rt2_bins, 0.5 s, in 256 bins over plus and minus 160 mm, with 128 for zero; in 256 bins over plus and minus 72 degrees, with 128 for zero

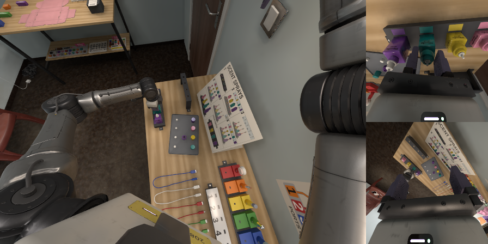R 640 44 591, 22 10 -97, 0 -99 -10, 94. L 472 314 98, 0 0 -100, 94 33 0, 37. Base. Head 24 69. Camera 211 22 749, 33 15 -93, 40 -91 0

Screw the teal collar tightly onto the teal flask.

0 128 128 128 128 128 128 0 128 128 128 128 128 128 255 128 128 128 128 128
